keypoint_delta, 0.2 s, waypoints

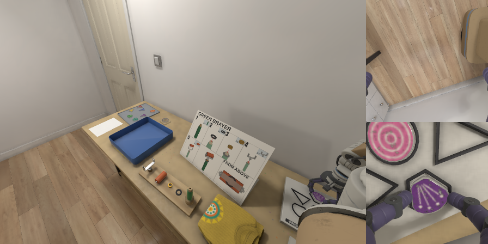R 621 637 320, 0 100 0, -37 0 93, 40, tips 0 -25 146, 0 31 147. L -593 335 -292, 0 100 0, 87 0 50, 126, tips 0 75 146, 0 -74 147. Base. Head -30 35. Camera 675, 0 58 82, 100 0 0

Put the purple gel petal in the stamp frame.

R500501500495499514506499486t500506498i500489498 L500500500500500500500500500 B500500500
